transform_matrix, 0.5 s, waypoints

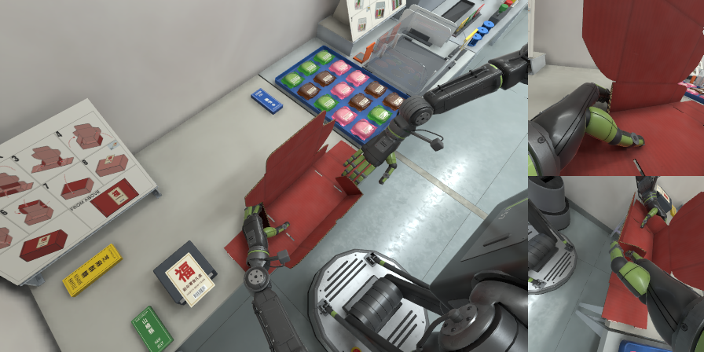R 366 -146 833, 0 -15 -99, 7 99 -15, 40, tips 74 92 59, 26 143 96, 5 151 104, -20 146 96, -40 124 84. L 471 204 796, 22 -81 -55, -94 -3 -35, 90, tips 37 9 122, 20 -101 126, 4 -91 126, -12 -107 122, -28 -105 102. Base. Camera 249 422 1597, 37 -31 -87, -64 -77 0
right matrix: -0.997 0.073 -0.005 0.366 0.073 0.986 -0.149 -0.146 -0.006 -0.149 -0.989 0.833; gripper: 0.040; thumb: 0.074 0.092 0.059; index: 0.026 0.143 0.096; middle: 0.005 0.151 0.104; ring: -0.020 0.146 0.096; little: -0.040 0.124 0.084
left matrix: -0.265 -0.938 0.224 0.471 -0.589 -0.026 -0.807 0.204 0.763 -0.346 -0.546 0.796; gripper: 0.090; thumb: 0.037 0.009 0.122; index: 0.020 -0.101 0.126; middle: 0.004 -0.091 0.126; ring: -0.012 -0.107 0.122; little: -0.028 -0.105 0.102
base: 0.000 0.000 0.000

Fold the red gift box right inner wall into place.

right matrix: -0.998 -0.055 0.012 0.394 -0.056 0.976 -0.209 -0.124 0.000 -0.210 -0.978 0.892; gripper: 0.042; thumb: 0.074 0.093 0.059; index: 0.027 0.143 0.097; middle: 0.004 0.154 0.101; ring: -0.019 0.145 0.096; little: -0.040 0.125 0.083
left matrix: -0.299 -0.922 0.247 0.470 -0.617 -0.010 -0.787 0.203 0.728 -0.387 -0.566 0.782; gripper: 0.075; thumb: 0.001 0.004 0.122; index: 0.021 -0.100 0.125; ring: -0.012 -0.106 0.122; little: -0.028 -0.104 0.102
